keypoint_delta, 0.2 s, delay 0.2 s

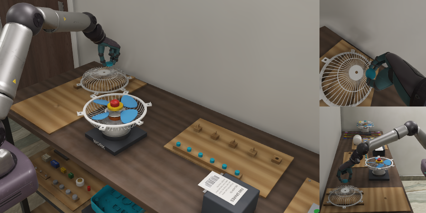R -207 623 1393, 0 100 0, 66 0 75, 29, tips 15 25 124, 24 68 125, 6 69 126, -10 43 55, -22 42 50. Base. Camera 751, 2 52 86, 100 -3 0

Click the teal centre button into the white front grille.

R472526521509500512489499491t501508498i499497499m500495498r500500500l500500500 B500500500
